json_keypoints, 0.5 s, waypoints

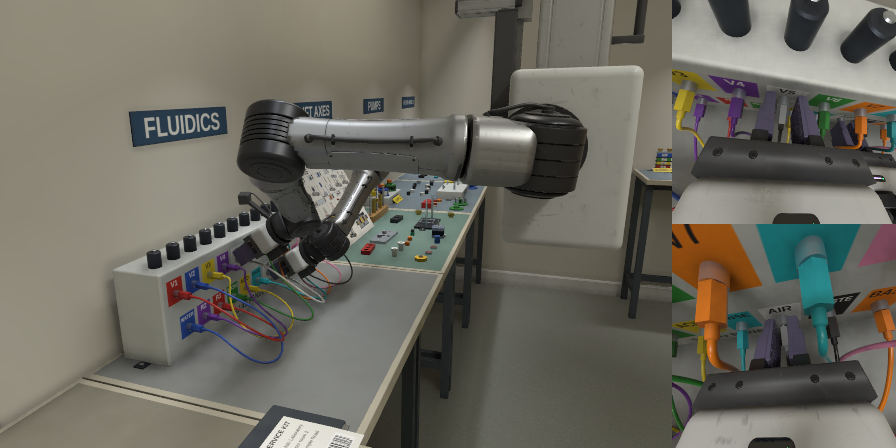R 632 -89 65, 85 0 -52, 0 -100 0, 13. L 637 46 150, 82 0 -57, 1 -100 1, 22. Base. Camera 52 976 494, 35 -90 -25, -93 -36 -2
{"right": {"points": [529.8, -88.8, 127.7, 632.2, -72.4, 65.1, 632.2, -105.5, 65.2]}, "left": {"points": [538.8, 46.1, 218.5, 637.4, 25.2, 150.1, 637.1, 67.3, 149.7]}, "base": [0.0, 0.0, 0.000]}

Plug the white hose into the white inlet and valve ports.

{"right": {"points": [538.3, -89.6, 135.8, 636.7, -79.3, 67.2, 636.7, -99.4, 67.1]}, "left": {"points": [539.1, 45.7, 219.2, 637.5, 24.9, 150.5, 637.2, 67.0, 150.2]}, "base": [0.0, -0.5, 0.000]}
